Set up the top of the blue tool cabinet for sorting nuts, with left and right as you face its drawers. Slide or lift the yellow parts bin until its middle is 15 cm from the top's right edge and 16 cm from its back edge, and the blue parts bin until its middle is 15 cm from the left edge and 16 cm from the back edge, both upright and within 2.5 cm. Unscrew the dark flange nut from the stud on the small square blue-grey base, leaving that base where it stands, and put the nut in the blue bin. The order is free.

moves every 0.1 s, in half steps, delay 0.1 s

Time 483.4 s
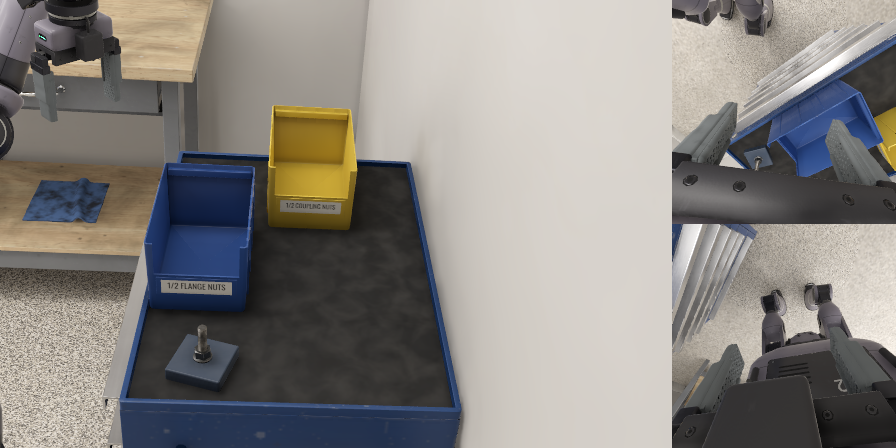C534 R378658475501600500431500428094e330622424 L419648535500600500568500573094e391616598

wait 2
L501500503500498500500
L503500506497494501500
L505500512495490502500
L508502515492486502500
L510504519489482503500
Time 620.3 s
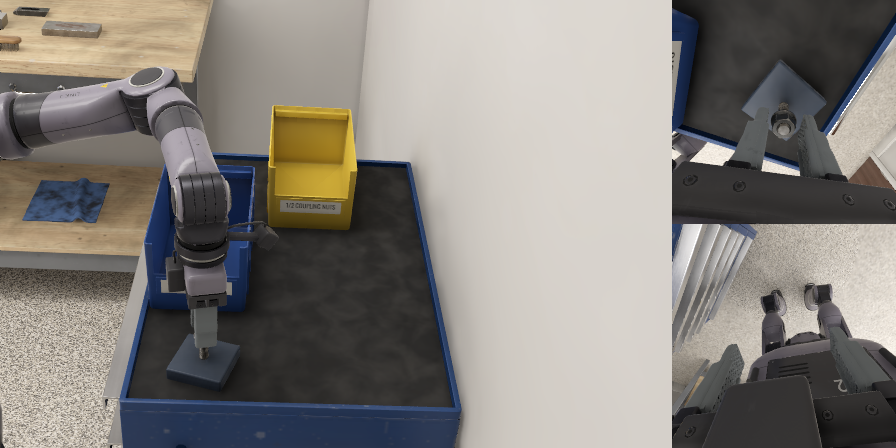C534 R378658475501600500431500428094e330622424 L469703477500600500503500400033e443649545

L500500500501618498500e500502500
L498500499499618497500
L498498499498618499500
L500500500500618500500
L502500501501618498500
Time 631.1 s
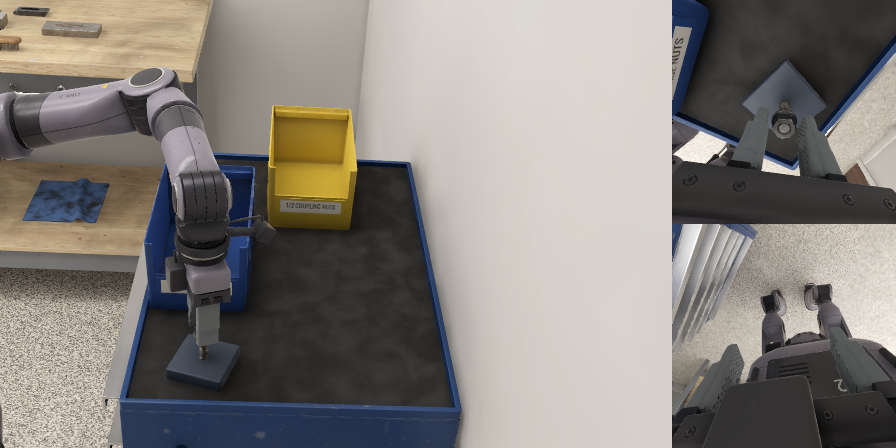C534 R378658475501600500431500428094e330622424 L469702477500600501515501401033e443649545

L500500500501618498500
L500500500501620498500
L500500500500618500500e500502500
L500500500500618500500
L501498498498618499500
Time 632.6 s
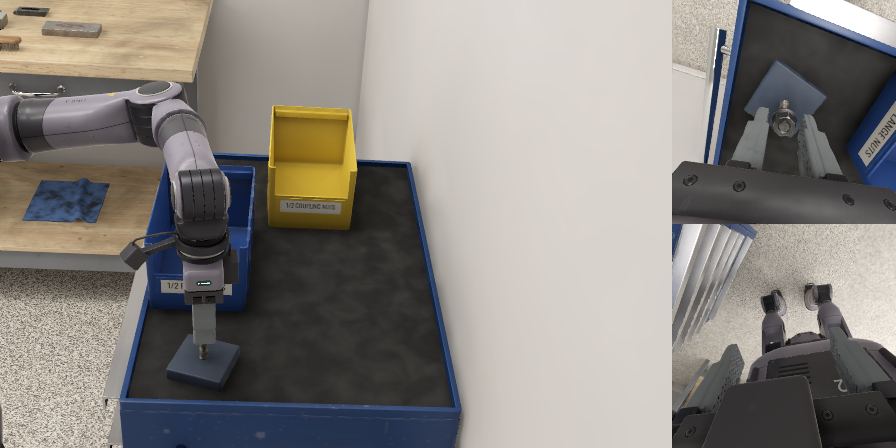C534 R378658475501600500431500428094e330622424 L469702477500600500506500600033e445655545

L500500500501604498500e499500502
L500500500500576500500
L500500500500498500500
L500500500500424500500
L500504500499388502500
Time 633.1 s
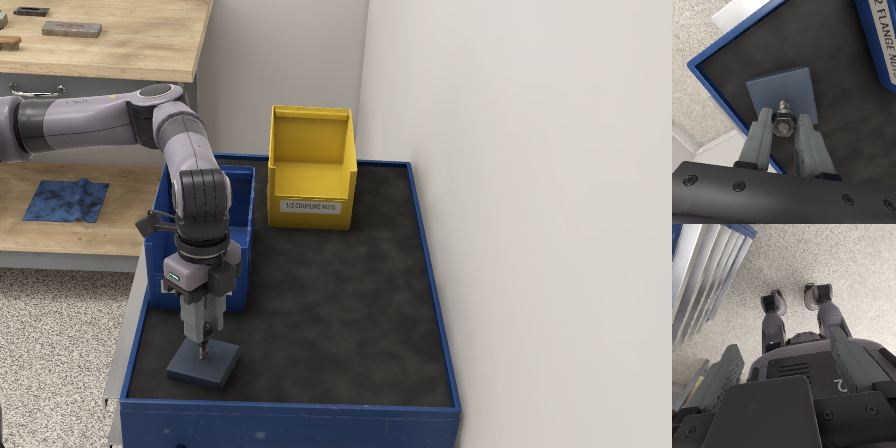C534 R377658475501600500431500428094e330623424 L469702477500600500551500586023e445655545

L500506500499382502500e498492504
L500506500499382502500
L500506500501382503500
L500506500501382503500
L500508500500382500500
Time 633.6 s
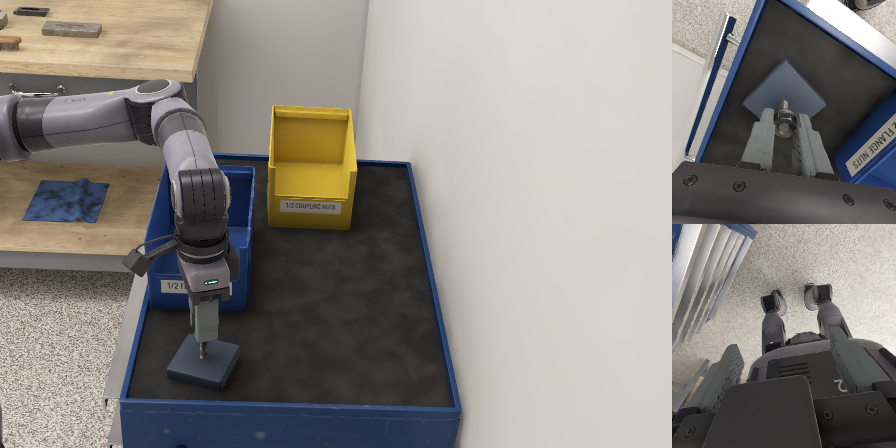C534 R377658475501600500431500428094e330622424 L469702477500600500446500584023e444653545

L500508500500382500500
L500508500499380502500e498492499
L500508500499380502500e498490499
L500508500501382503500e498494499
L500508500501382503500
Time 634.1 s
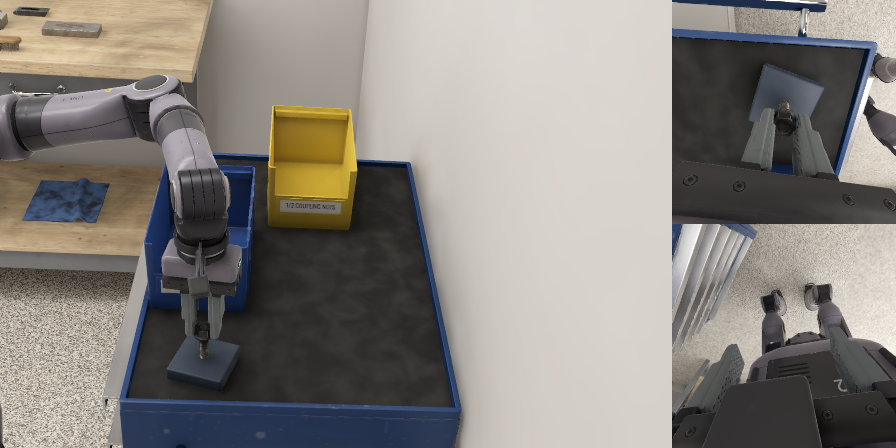C534 R377658475501600500431500428094e330622424 L469702477501600500401501488023e444651545

L500508500501380503500
L500508500501380503500
L500508500501382503500
L500508500502382501500
L500508500502382501500e496488498
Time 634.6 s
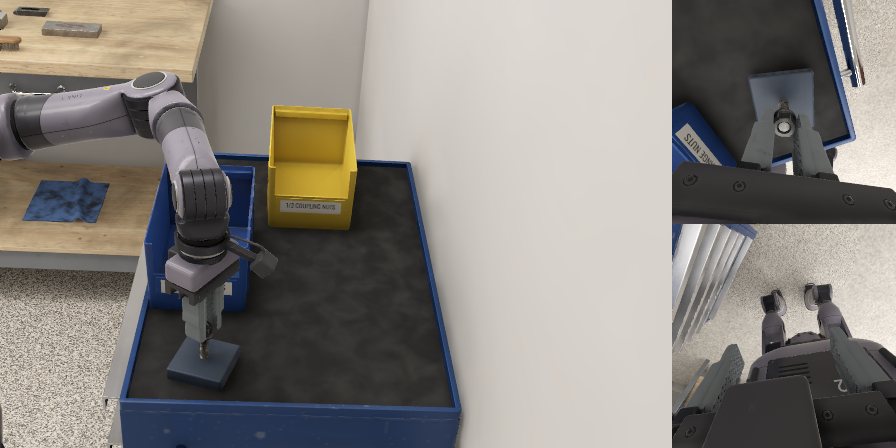C534 R377658475501600500431500428094e330623424 L469701477500600500468500405023e444650545

L500508500499382502500
L500508500499380502500
L500506500501382503500
L500504500501384503510
L500504500501396503500
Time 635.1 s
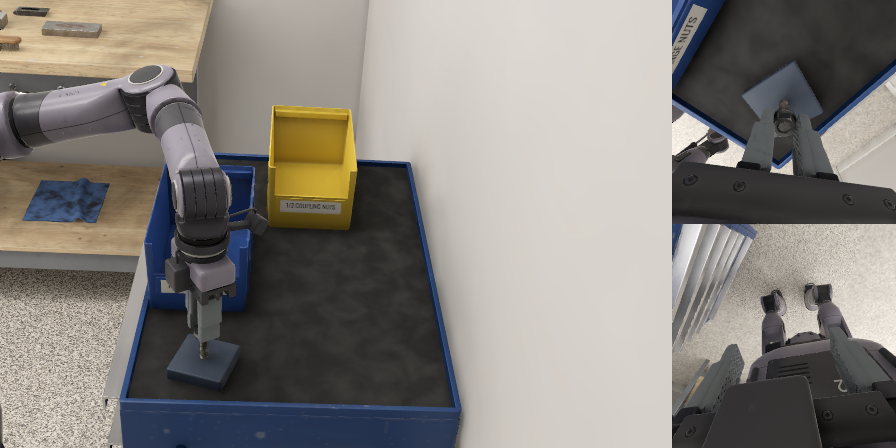C534 R377658475501600500431500428094e330622424 L469701477500600500571500429023e443648545

L500504500502416501500
L500502500502450501500
hold
Le497492501
hold
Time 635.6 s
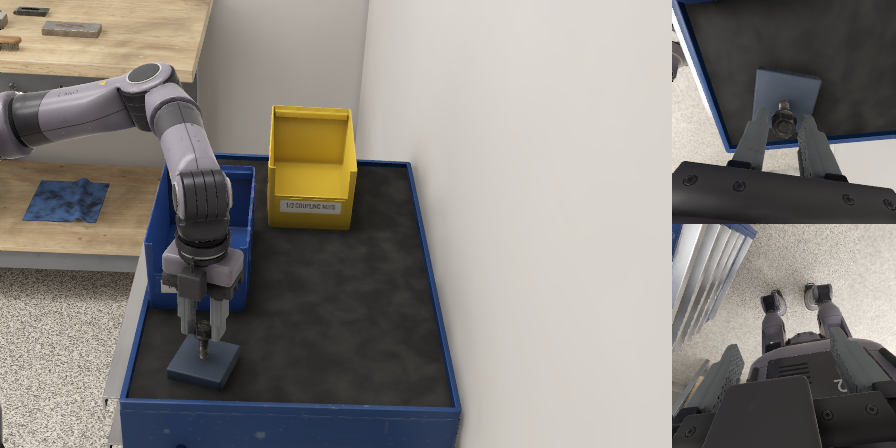C534 R377658475501600500431500428094e330622424 L469702477499600500596501473033e442646545

hold
L500502500500500500500
hold
hold
hold
L500500500498550499500
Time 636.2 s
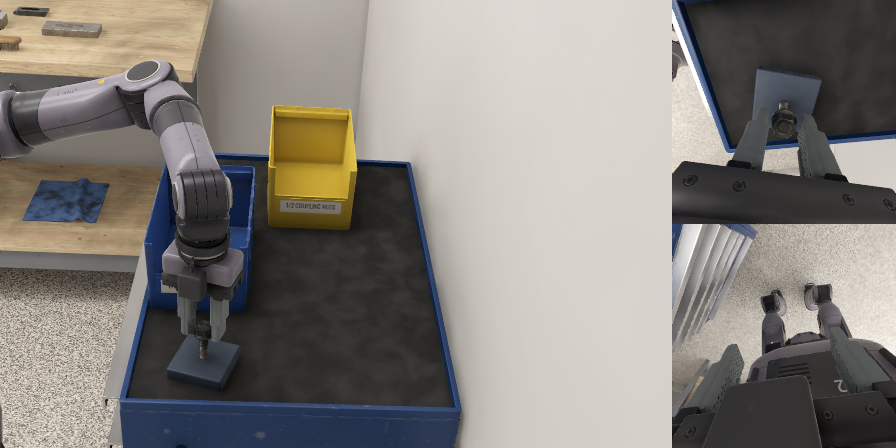C534 R378658475501600500431500428094e330622424 L469702477500600500596500473033e442646545

L500498500498600499500
L500500500501616498500
L500500500501616498500
L500500500500618500500
L500498500498618499500
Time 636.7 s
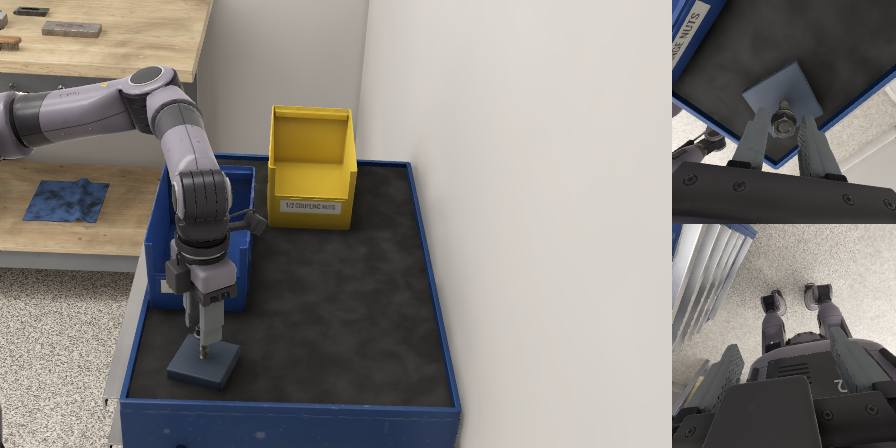C534 R378658475501600500431500428094e330622424 L468702477499600500537500407033e443649545

L500500500498618499500e500500500
L500500500501618498500
L499498497499618497500
L500500500498616499500
L502500501500618500500
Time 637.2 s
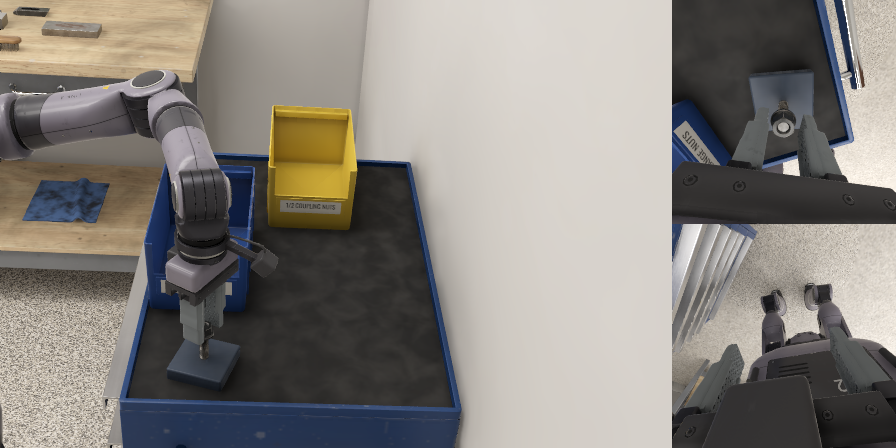C534 R377658475501600500431500428094e330623424 L468701477500600500433500426033e444651545

L500500500501620498500
L498500499499618497500
L500498500498618499500e502504501
L500500500500618500500
L500500500501618498500
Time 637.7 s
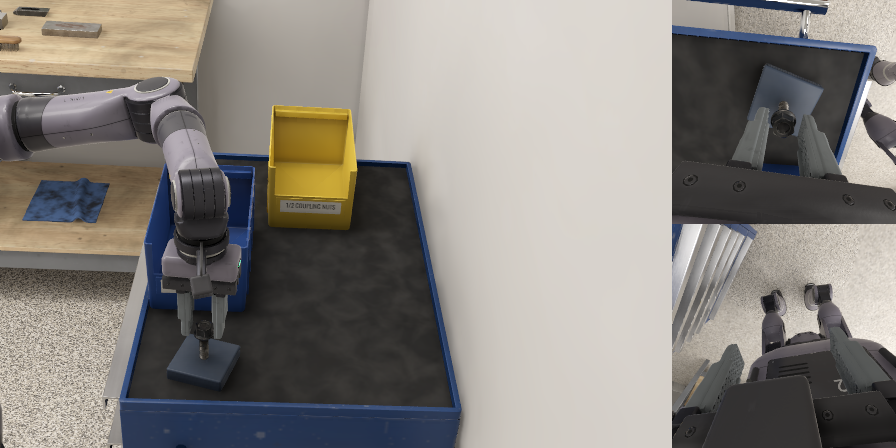C534 R378658475501600500431500428094e330622424 L469701477500600500404500528033e444653545

L500500500501620498500
L502500501501618498500e500500500
L500502500500616500500
L498500499500618500500
L500500500501618498500
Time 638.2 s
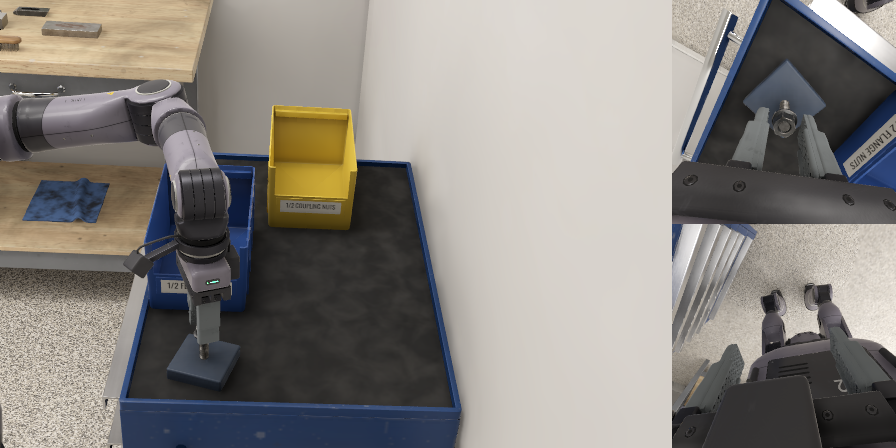C534 R377658475501600500431500428094e330622424 L468701477500600500484500599033e445654545

L502500501501616498467
L502500501500604500500
L500500500500576500500
L500500500500498500500e498496504
L500500500500422500500e498490499
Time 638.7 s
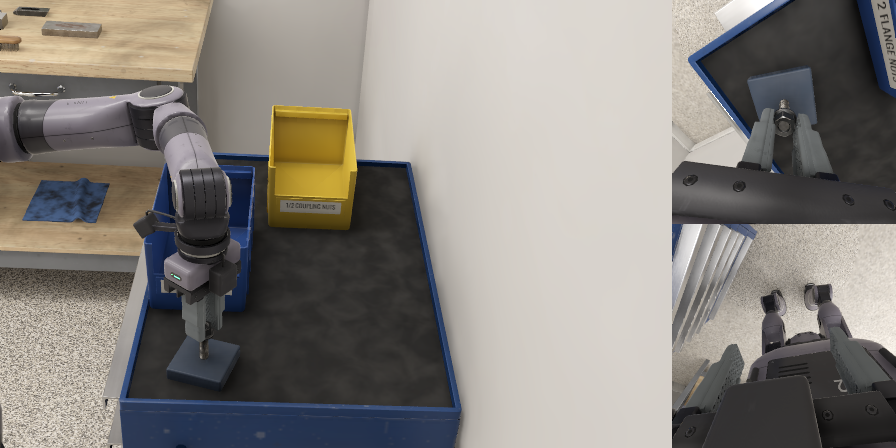C534 R378658475501600500431500428094e330623424 L469701477500600500564500577022e445655545

L500502500500388500500
L500506500499382502500
L498506499499382502500
L498506499501382503500
L498506499501380503500e498492499
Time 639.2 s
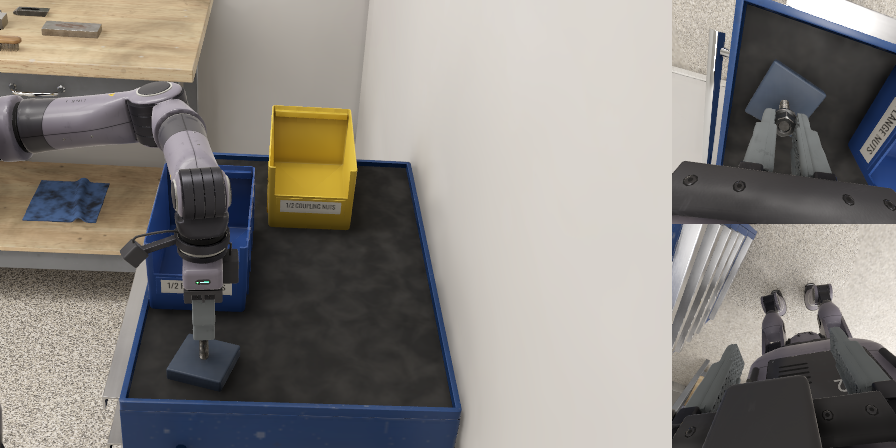C534 R377658475501600500431500428094e330622424 L469701477501600500465500594020e445654545

L498506499499380502500
L498506499499382502500
L498506499499382502500
L499508497501382503500
L499508497501382503500e496492498
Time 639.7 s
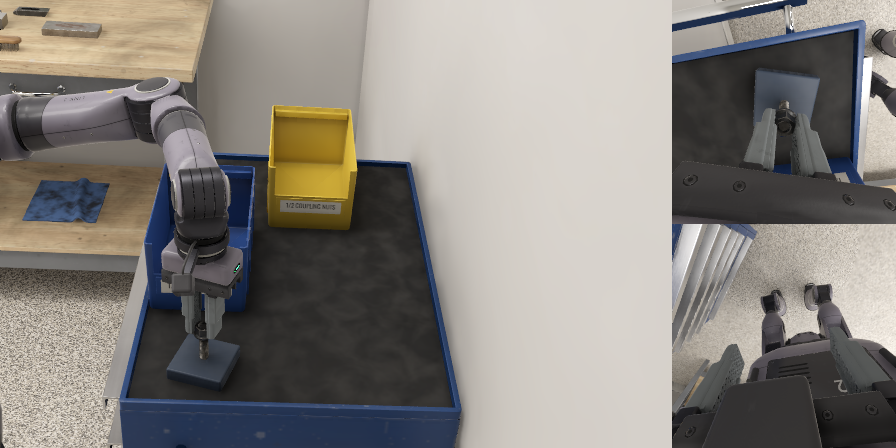C534 R377658475501600500431500428094e330622424 L469701477501600500400501510020e444652545

L499508497499382502500e497490501
L499508497499382502500e498492499
L499508497499380502500
L501508498499382502500
L501508498499382502500
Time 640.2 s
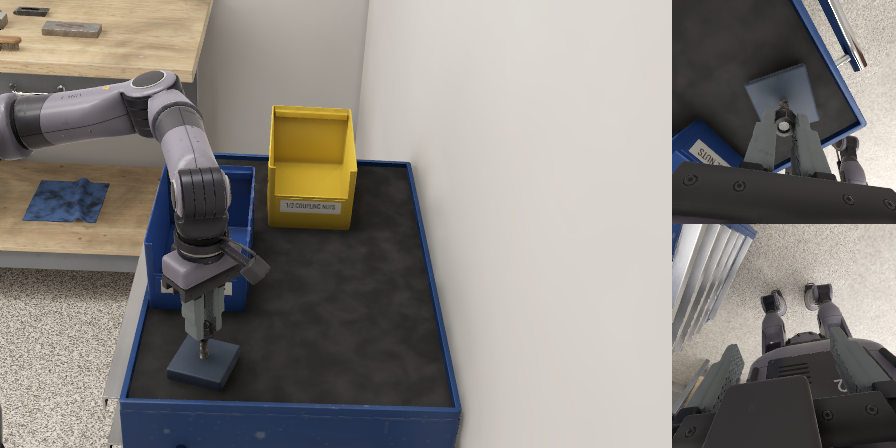C534 R377658475501600500431500428094e330623424 L468701477500600500448500415020e443650545

L501508498499382502500
L501508498499382502500
L501508498499382502500
L500506500499380502500e496488503
L500504500499384502513
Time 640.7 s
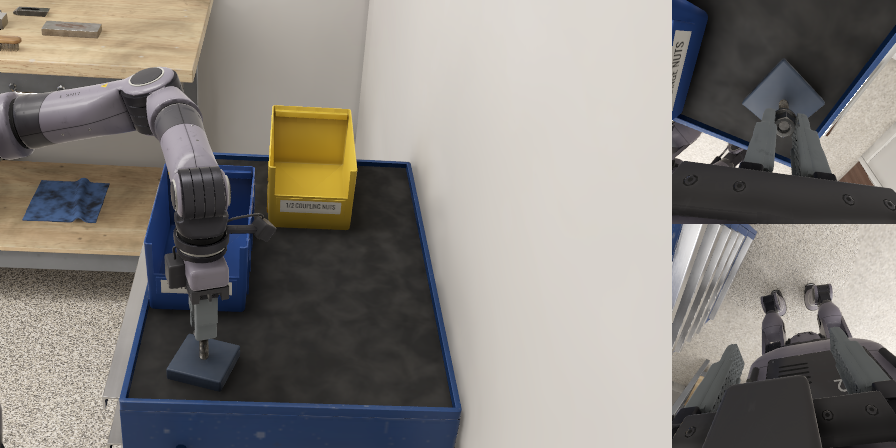C534 R377658475501600500431500428094e330623424 L468701477500600500554500416020e443648545

L500504500501398503500
L500504500499414502500
L500504500499450502500
hold
hold
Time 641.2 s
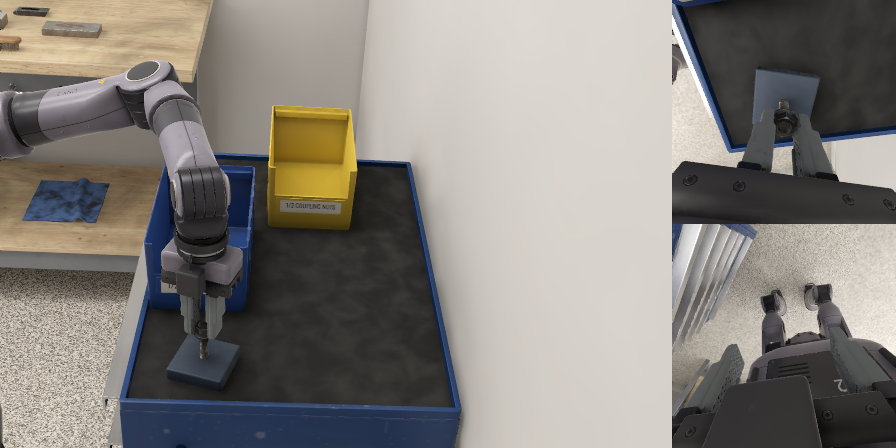C534 R377658475501600500431500428094e330623424 L469701477500600500596500474033e442646545

L498498499500500500500
hold
L500500500
hold
hold
L500500500500550500500
